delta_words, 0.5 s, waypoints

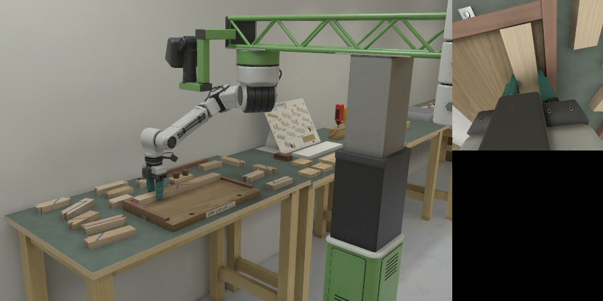R -271 628 1660, 0 100 0, -73 0 68, 41. Base. Camera 677, 0 26 97, 100 -1 0

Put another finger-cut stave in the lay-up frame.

R down 2 tipaway 0 open 15 B500500500
